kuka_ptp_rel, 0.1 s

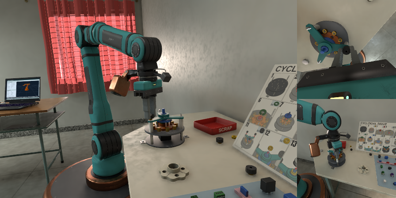R joints 42 -16 124 0 72 162, 367 -281 115, 0 0 -100, -41 -91 0, 24. Camera 491 -923 282, -19 97 -17, 98 18 -6

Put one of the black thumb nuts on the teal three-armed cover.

PTP_REL {A1 0.16, A2 -0.04, A3 -0.07, A4 0.00, A5 0.11, A6 -0.16}
GRIP(0.2)
